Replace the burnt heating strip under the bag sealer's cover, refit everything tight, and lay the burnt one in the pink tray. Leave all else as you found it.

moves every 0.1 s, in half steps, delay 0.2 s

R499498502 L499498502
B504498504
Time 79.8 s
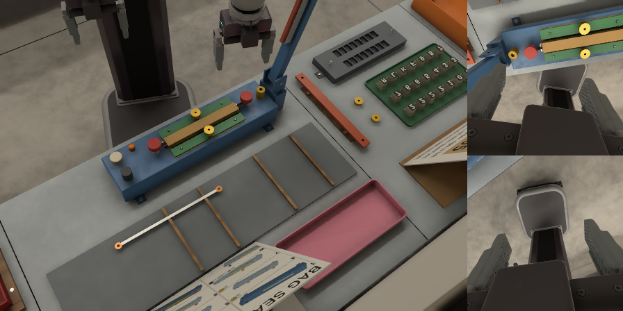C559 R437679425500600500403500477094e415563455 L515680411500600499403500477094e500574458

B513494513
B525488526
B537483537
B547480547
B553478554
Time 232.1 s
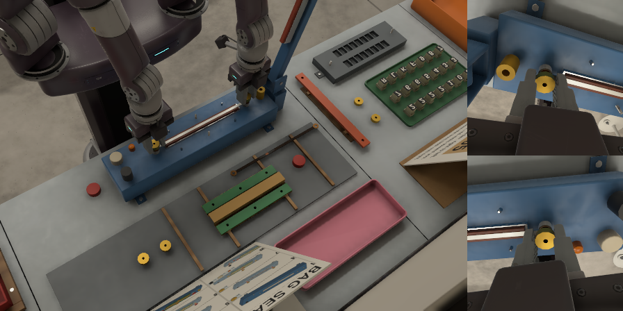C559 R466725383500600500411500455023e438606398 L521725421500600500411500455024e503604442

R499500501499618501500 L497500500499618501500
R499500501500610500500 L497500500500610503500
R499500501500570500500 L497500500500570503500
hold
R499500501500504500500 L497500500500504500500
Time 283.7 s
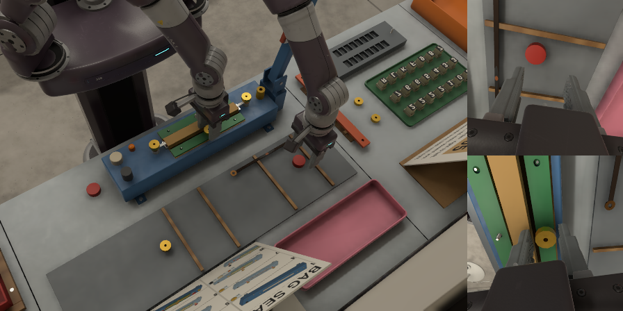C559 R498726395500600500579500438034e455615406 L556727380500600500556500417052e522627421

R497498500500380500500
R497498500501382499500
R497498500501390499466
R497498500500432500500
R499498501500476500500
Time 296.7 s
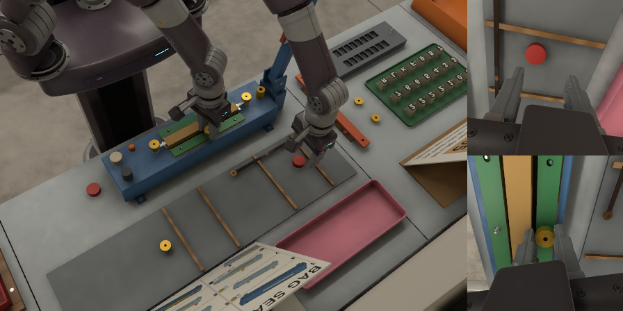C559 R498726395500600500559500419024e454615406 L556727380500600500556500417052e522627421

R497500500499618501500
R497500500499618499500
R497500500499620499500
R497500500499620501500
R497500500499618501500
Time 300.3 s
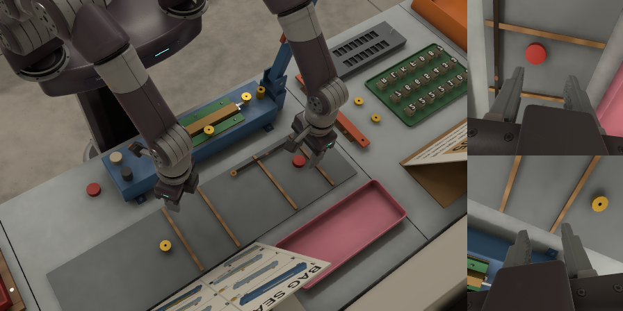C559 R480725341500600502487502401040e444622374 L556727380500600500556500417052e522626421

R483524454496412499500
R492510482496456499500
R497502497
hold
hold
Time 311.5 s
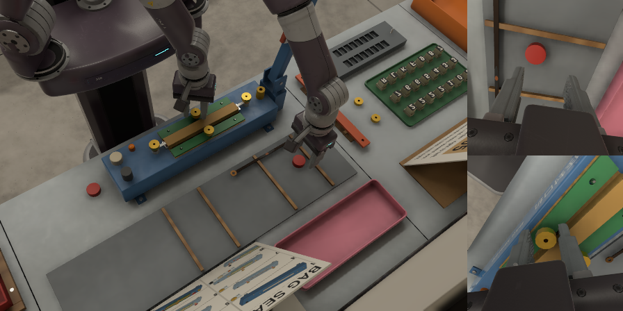C559 R489726408500600500599500512033e450611413 L556727380500600500556500417052e522627421

R497498500501432499500
R497498500500474500500
hold
R497498500500508500500
R497498500500550500500
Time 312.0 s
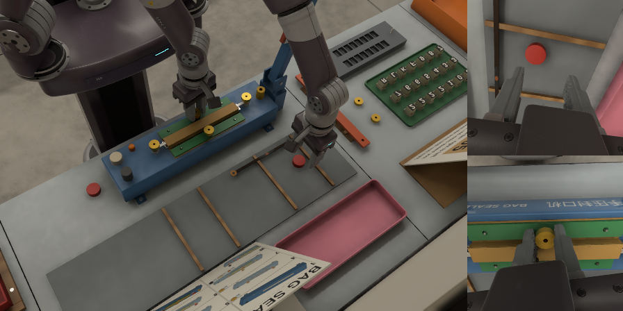C559 R489726408500600500572500570024e450611413 L556727380500600500556500417052e522627421

R497500500499594499500
R497500500499614499500
R497498500500620500500
R497500500500620500500
R497500500500620500500
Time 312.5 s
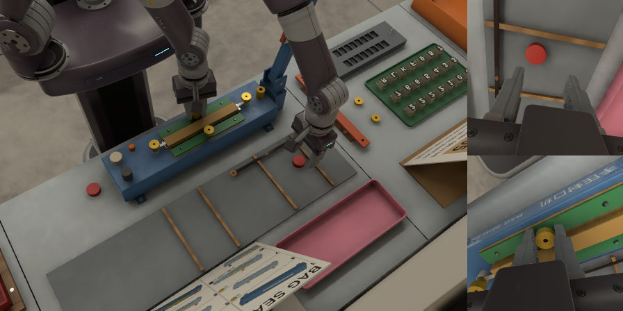C559 R489726408500600500600500508024e450611413 L556727380500600500556500417052e522627421

R497500500500618500500
R497498500499618501500
R496498502499618501500
R496500502500618500500
R496500502499620499500
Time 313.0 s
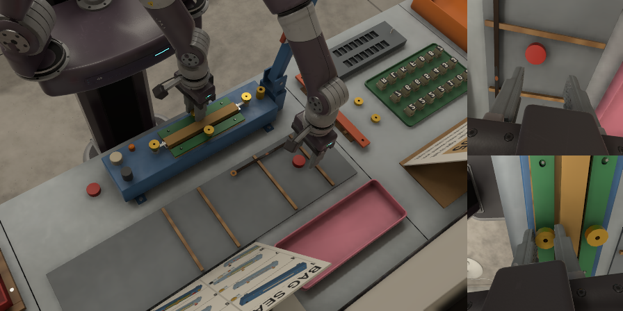C559 R489726408500600500551500414024e450611413 L556728380500600500556500417052e522627421

R496500502499618499500
R496500502500618500500
R496498502500620500500
R496500502500620500500
R496500502500618500500
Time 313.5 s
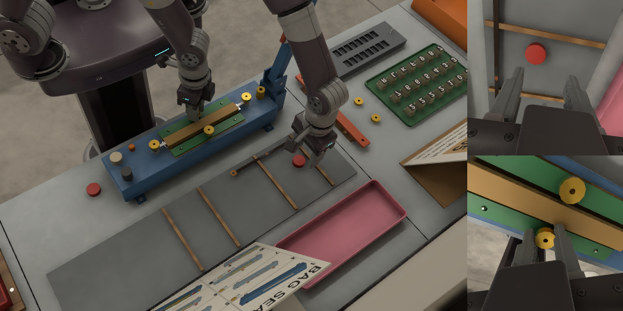C559 R489726408500600500445500416024e450611413 L556728380500600500556500417052e522627421

R496500502500618500500
R496498502500620500500
R496498502500620500500
R497500503500618500500
R497498503500618500500
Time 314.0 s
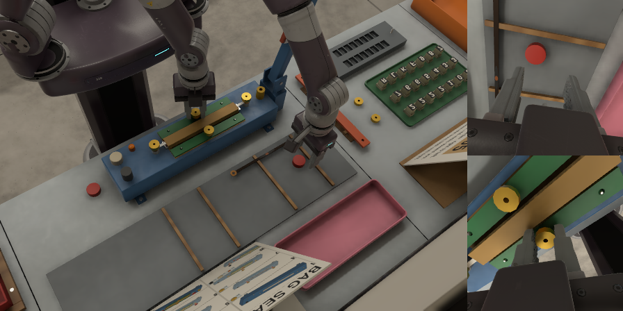C559 R489726408500600500401500512024e450611413 L556728380500600500556500417052e522627421

R497498503500618500500
R497498503500620500500
R497498503500610500500
R499498501500570500500
hold
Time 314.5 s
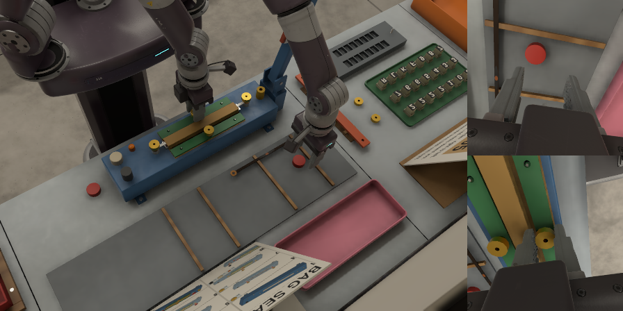C559 R489726408501600500466500594024e450611413 L556728380500600500556500417052e522627421

R499498501500504500500
hold
R499498501500492500510
R499498501500450500500
R499498501500406500500
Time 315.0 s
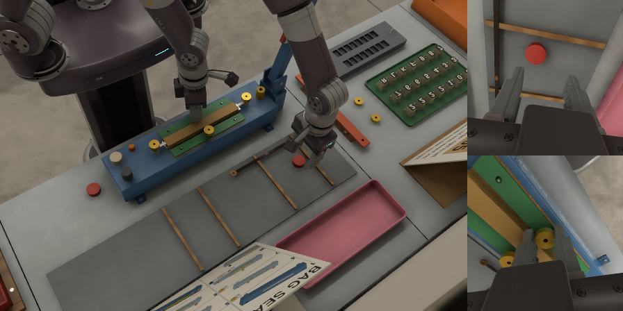C559 R489726408500600500486500599024e450611413 L556727380500600500556500417052e522627421

R497500500500386500500
R497500500501382501500
R497498500501380501500
R497498500500382500500
R497498500500382500500
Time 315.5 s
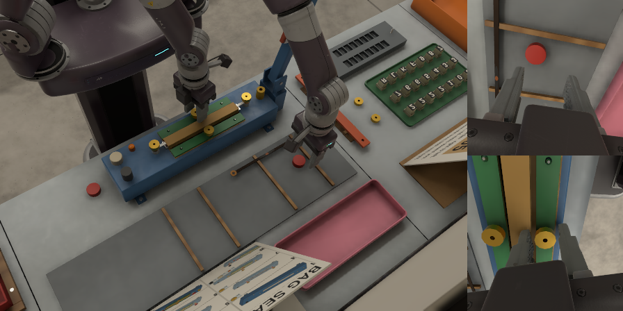C559 R489726408500600500413499550034e450612413 L556727380500600500556500417052e522627421

R496498502500382500500
R497498500501382499500
R497498500501382499500
R497498500500382500500
R499500501500382500500
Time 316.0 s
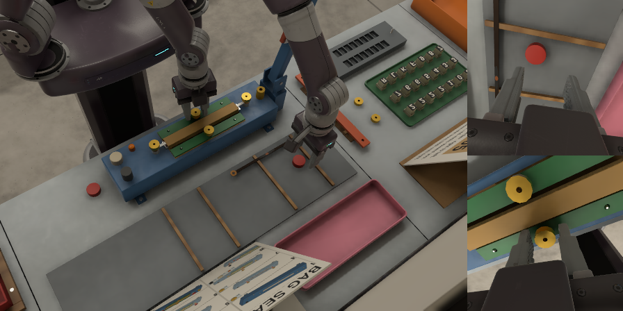C559 R489726408500600500417500444034e450611413 L556727380500600500556500417052e522627421

R499500501500382500500
R497498500500382500500
R497498500500382500500
R497498500500382500500
R497498500500382500500
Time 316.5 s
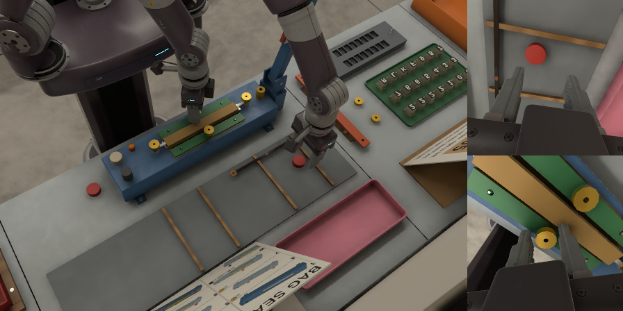C559 R489726408500600500513500401034e450611413 L556727380500600500556500417052e522627421

R497498500500380500500
R497498500500382500500
R499498501500382500500
R499498501500382500500
R497498500500380500500
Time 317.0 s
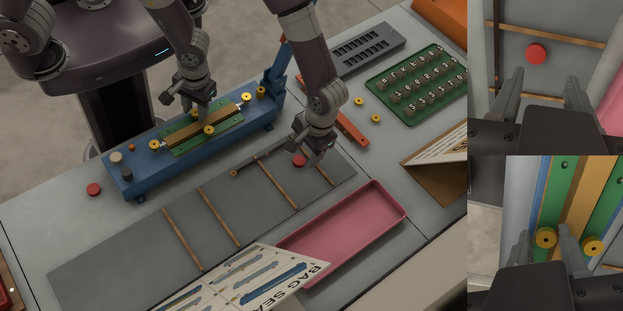C559 R489726408500600500595500468034e450611413 L556727380500600500556500417052e522627421

R497498500501380499500
R497498500501390499466
R497500500500432500500
R499500501500476500500
hold
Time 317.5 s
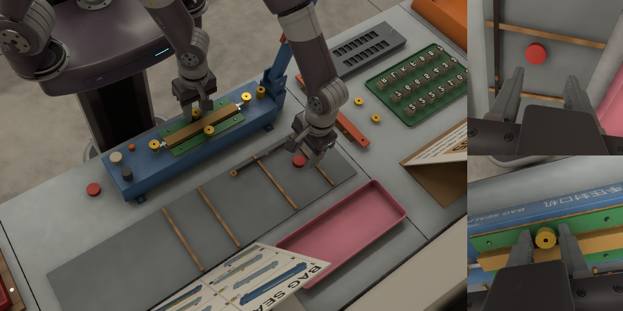C559 R489726408500600500575500566024e450611413 L556727380500600500556500417052e522627421

R497500500500510500500
R497500500500550500500
R497500500499594499500
R497500500499614499500
R497500500500618500500
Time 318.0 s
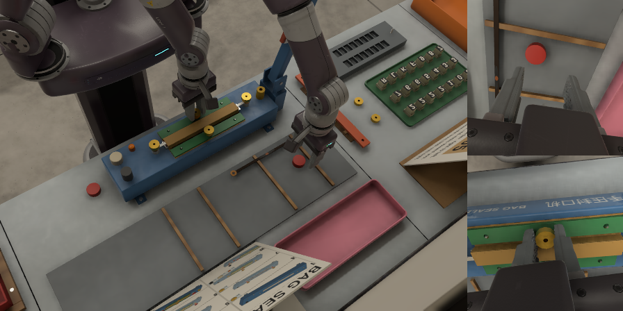C559 R489726408500600500587500549024e450611413 L556727380500600500556500417052e522627421

R497500500500618500500
R497500500500620500500
R497500500500620500500
R497500500500620500500
R496500502500618500500
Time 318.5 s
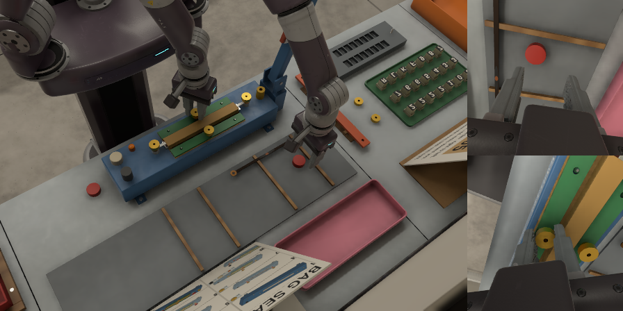C559 R489726408500600500583500444024e450611413 L556728380500600500556500417052e522627421

R496500502500618500500
R496500502500618500500
R496500502500620500500
R496500502500618500500
R496500502500618500500
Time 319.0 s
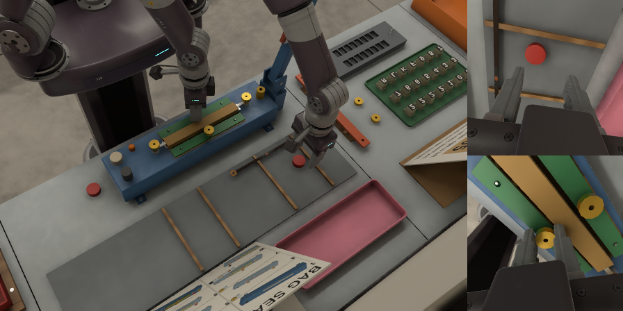C559 R489726408500600500486500401024e450611413 L556728380500600500556500417052e522627421

R496500502499618501500
R496500502499618501500
R496500502500618500500
R496500502500620500500
R497500503500618500500
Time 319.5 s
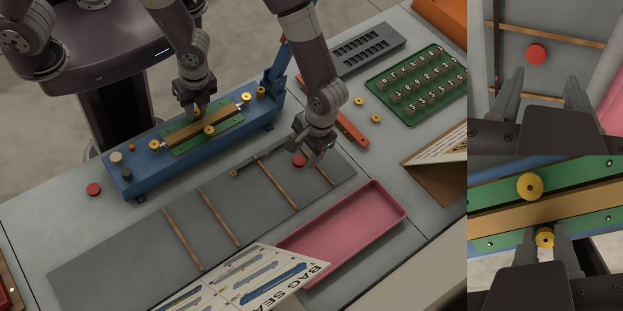C559 R489726408500600500405500468023e450611413 L556727380500600500556500417052e522627421

R497500503500618500500
R497500503500620500500
R497500503500620500500
R497500503500620500500
R497500503499610501500
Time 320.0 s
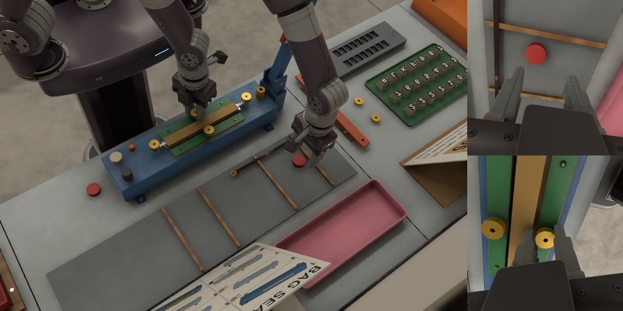C559 R489726408500600500430500571023e450611413 L556727380500600500556500417052e522627421

R499500501499568501500
R499500501500524500500
hold
hold
R499500501501450499510
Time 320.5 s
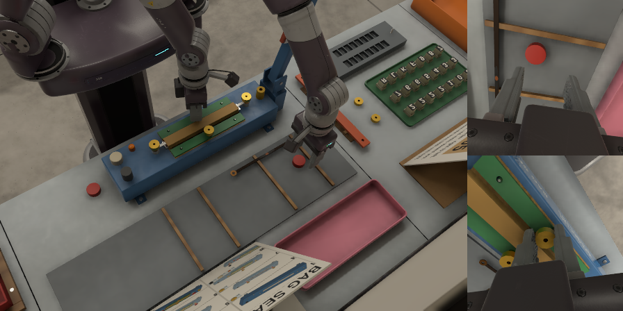C559 R489726408500600500487500599023e450611413 L556727380500600500556500417052e522627421

R499500501501400499500
R499500501500382500500
R499498501500382500500
R497498500501382499500
R497498500501382499500
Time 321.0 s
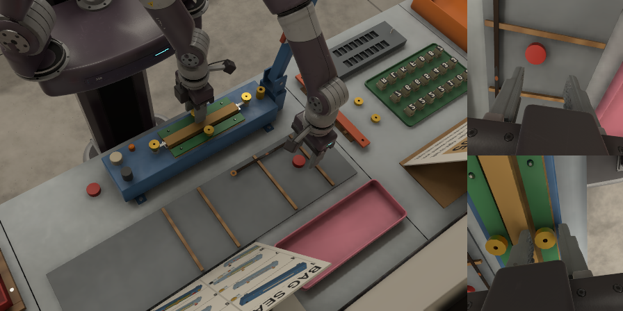C559 R489726408500600500427500568033e450611413 L556728380500600500556500417052e522627421

R497498500500380500500
R499498501500380500500
R499498501501380501500
R497498500500382500500
R497498500500382500500
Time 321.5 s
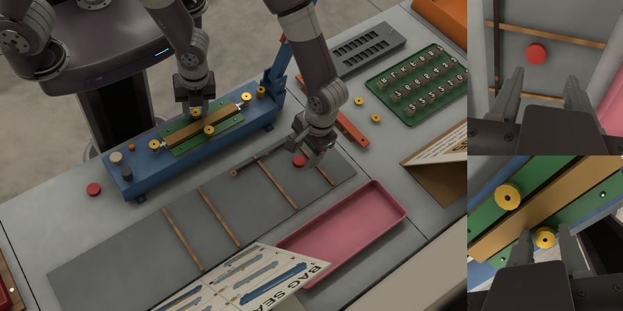C559 R489726408500600500407500464033e450611413 L556727380500600500556500417052e522627421

R497498500500382500500
R497498500500380500500
R497498500500380500500
R497498500500382500500
R499500501500382500500
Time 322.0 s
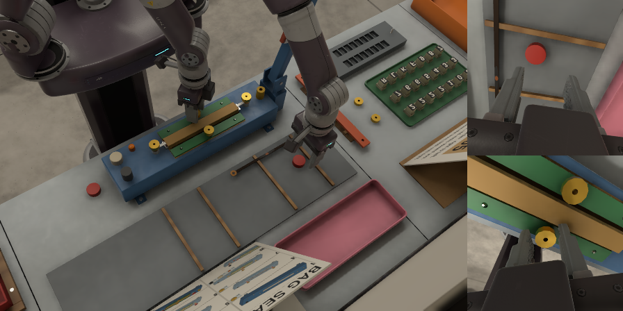C559 R489726408500600500491500400033e450611413 L556727380500600500556500417052e522627421

R499500501500382500500
R497498500500380500500
R497498500500380500500
R497498500500382500500
R497498500500382500500
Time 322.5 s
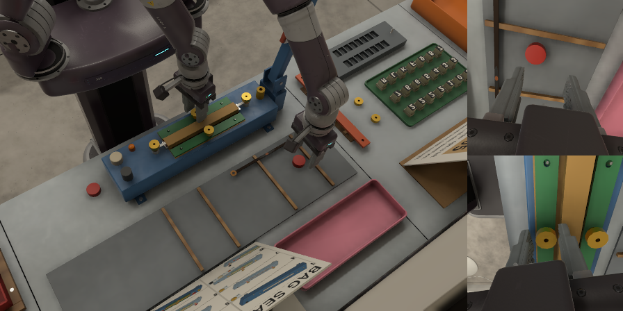C559 R489726408500600500586500448033e450611413 L556727380500600500556500417052e522627421

R497498500500382500500
R499498501500382500500
R499498501500390500466
R497498500500430500500
R497498500501474499500
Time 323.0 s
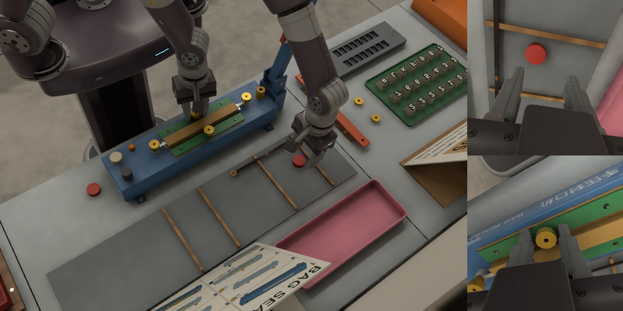C559 R489726409500600500585500553033e450611414 L556727380500600500556500417052e522627421

hold
R499498499500508500500
R499498499500550500500
R499498499500596500500
R497498500500616500500
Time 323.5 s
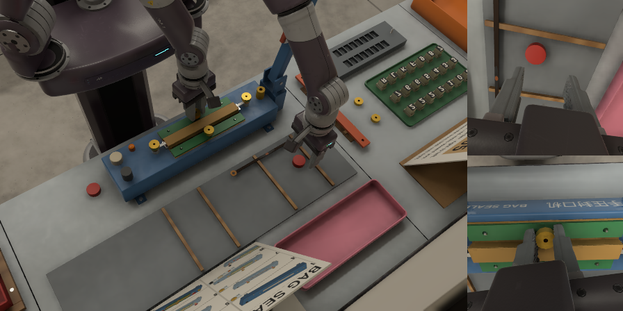C559 R489726408500600500576500565022e450611413 L556727380500600500556500417052e522627421

R497498500499620499500
R497498500500622500500
R497498500500620500500
R496498499500618500500
R496498499499618501500
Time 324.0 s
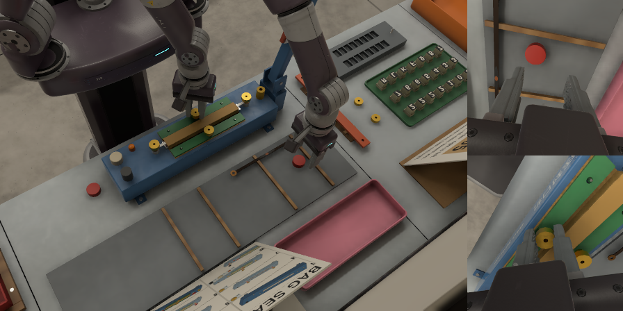C559 R489726409500600500593500463022e450611413 L556728380500600500556500417052e522627421

R496498499499618501500
R494498500500618500500
R494498500500620500500
R494498500500620500500
R496498502499618501500
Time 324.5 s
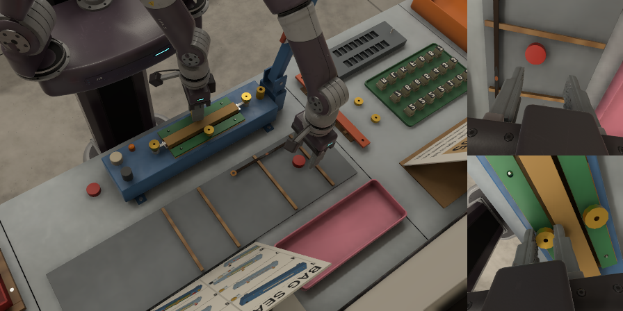C559 R489726408500600500508500400022e450611413 L556728380500600500556500417052e522627421

R496498502499618501500
R496498502500618500500
R494498503500620500500
R494498503500620500500
R497498503500620500500
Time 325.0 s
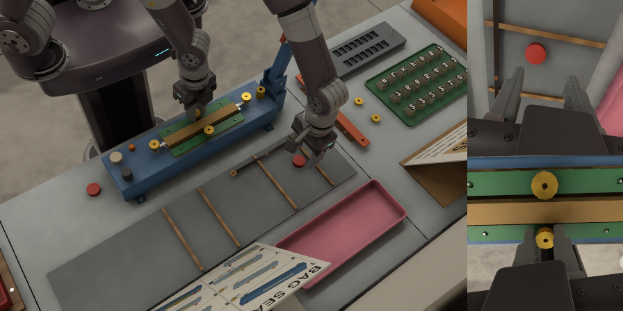C559 R489726408500600500415500448022e450611413 L556728380500600500556500417052e522627421

R497498503499618501500
R497498503499618501500
R497498503500616500500
R497498503500620500500
R497498503500620500500
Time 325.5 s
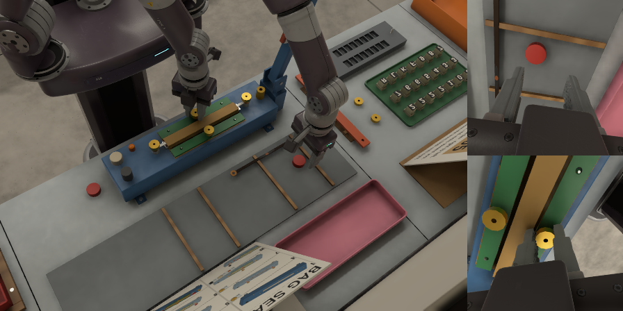C559 R489726408500600500416500554022e450611413 L556727380500600500556500417052e522627421

R497498503500612500500
R499498501500568500500
R499498501500524500500
hold
hold
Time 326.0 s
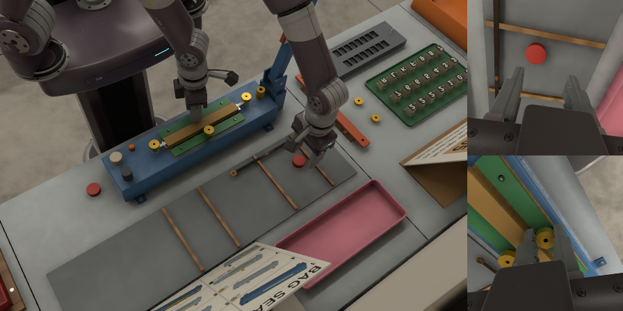C559 R489726408500600500486500599022e450611413 L556727380500600500556500417052e522627421

R499498501500452500511
R499498501500402500500
R499498501500382500500
R497498500500380500500
R497500500500380500500
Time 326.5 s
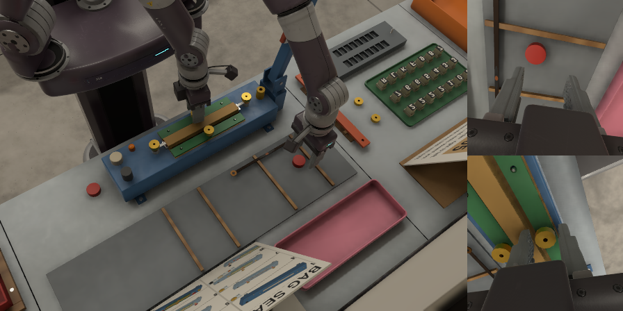C559 R489726408500600500444500583033e450611413 L556727380500600500556500417052e522627421

R497500500500382500500
R497498500500382500500
R497498500501380501500
R499498501501382501500
R499498501500382500500
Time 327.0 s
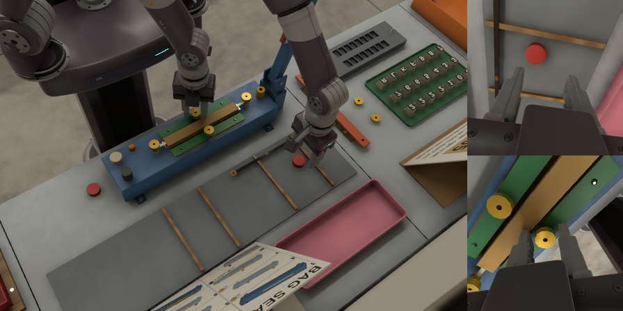C559 R489726408500600500401500485033e451611413 L556727380500600500556500417052e522627421

R497498500501382499500
R497498500501382499500
R497498500500382500500
R497498500500382500500
R497498500500382500500
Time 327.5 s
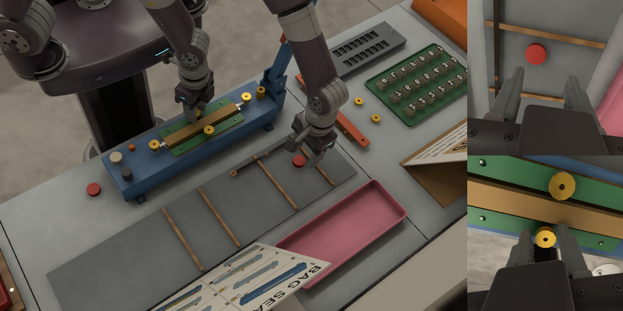C559 R489726408500600500469500405033e450611413 L556727380500600500556500417052e522627421

R497498500500382500500
R499500501500382500500
R499500501500382500500
R497498500500382500500
R497498500500380500500
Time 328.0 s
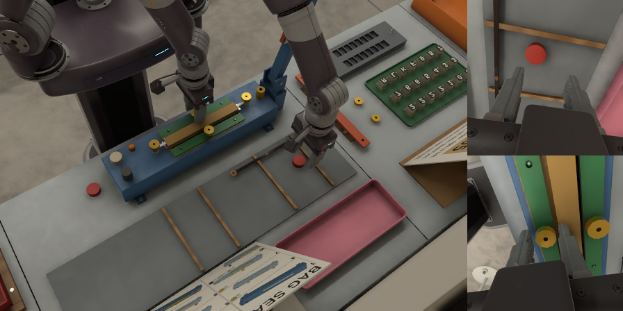C559 R489726408500600500571500430033e451611413 L556727380500600500556500417052e522627421

R497498500500382500500
R499498501500382500500
R499498501501382499500
R497498500501390499466
R497498500500432500500
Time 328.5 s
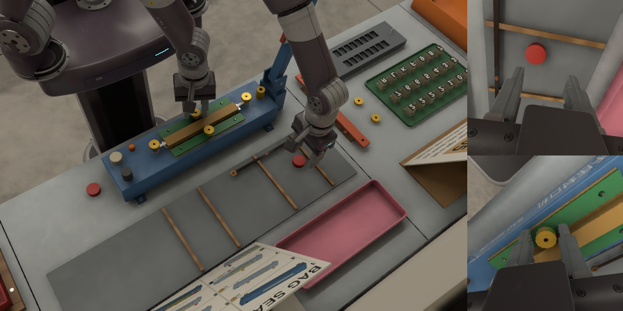C559 R489726409500600500594500534033e450611413 L556727380500600500556500417052e522627421

R497498500500476500500
hold
R497498500500508500500
R497498500500550500500
R497498500500594500500
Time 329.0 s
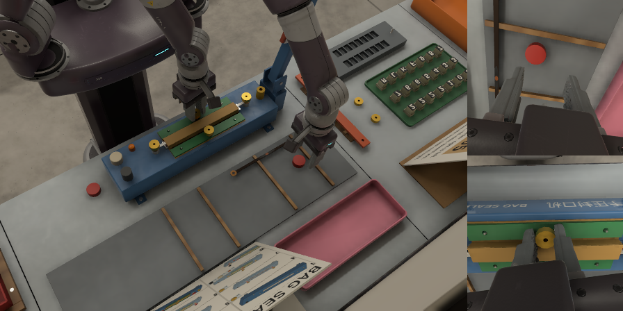C559 R489726408500600500573500569024e450611413 L556727380500600500556500417052e522627421

R497498500500614500500
R497498500499618499500
R497498500499620501500
R497498500500618500500
R497498500500620500500
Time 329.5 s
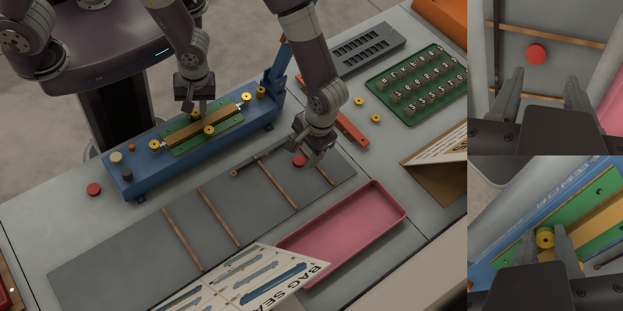C559 R489726408500600500599500485024e450611413 L556728380500600500557500417052e522627421

R497498500499620501500
R496498502499618501500
R496498502500618500500
R496498502500618500500
R496498502500618500500
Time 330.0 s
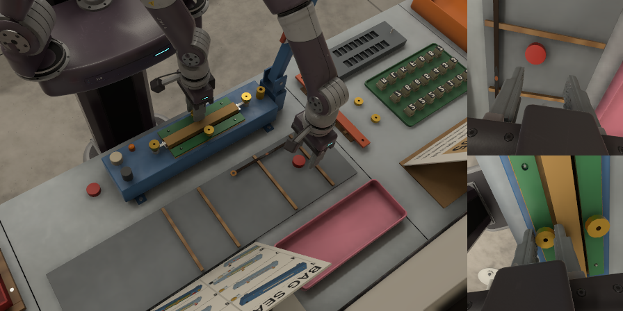C559 R489726408500600500530500405024e451611413 L556728380500600500556500417052e522627421

R496498502500620500500
R496498502499620501500
R496498502499618501500
R496498502499614501500
R496498502499596501500
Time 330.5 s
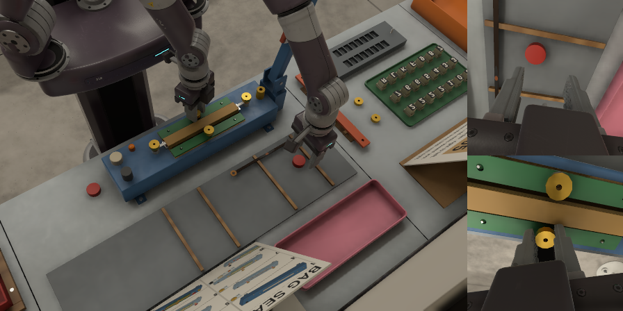C559 R489726408500600501428500431024e451611413 L556728380500600500556500417052e522627421

R496498502499578501500
R497498503499568501500
R497498503499566501500
R497498503500566500500
R497498503500568500500
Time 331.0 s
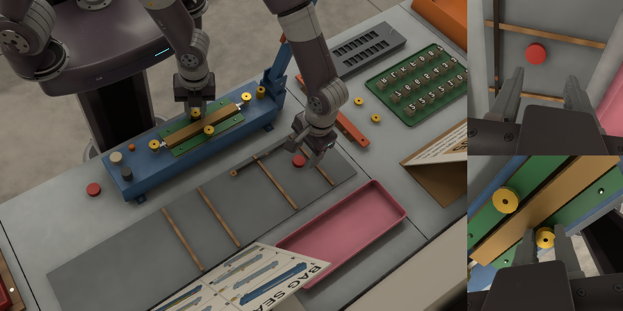C559 R489726408500600500400500504024e450611413 L556727380500600500556500417052e522627421

R497498503500568500500
R497498503500566500500
R497498500500550500500
R496498499500532500500
R496498502500524500500
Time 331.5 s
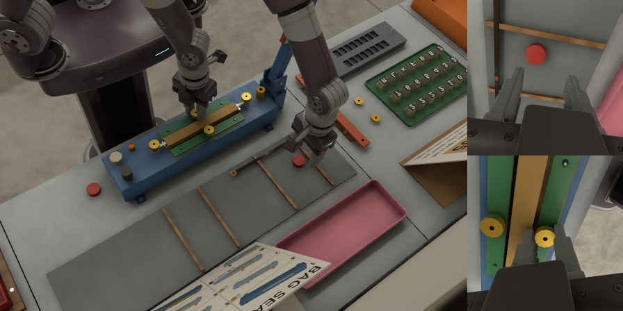C559 R489726409500600500420500560023e450611413 L556728380500600500557500417052e522627421

R496498502500524500500
R496498502500524500500
R497498500500492500500
hold
hold
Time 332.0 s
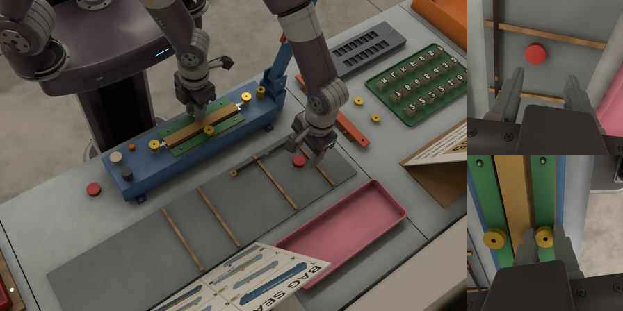C559 R489726408500600500433500574022e450611413 L556728380500600500556500417052e522627421

hold
hold
R497498500500498500514 L497496503500500500496
R497496500 L496494504
R499480501 L497496506
R494462497500492500500 L496500507
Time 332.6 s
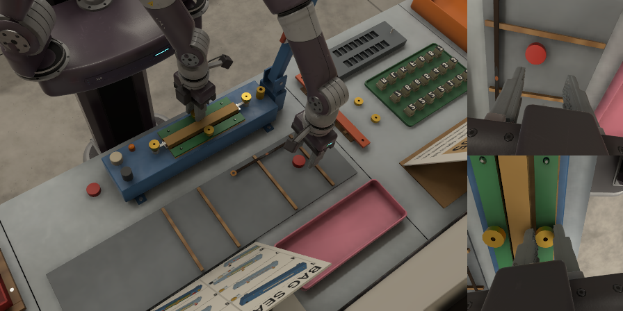C559 R489726408500600500428500570036e450611413 L556727380500600500556500417048e522626422

R471454478500458500500 L497502509
R442458457500422500511 L497504509
R421472441500404500500 L495506509
R408486431500400500500 L495506509
R404494430499402501500 L497508509
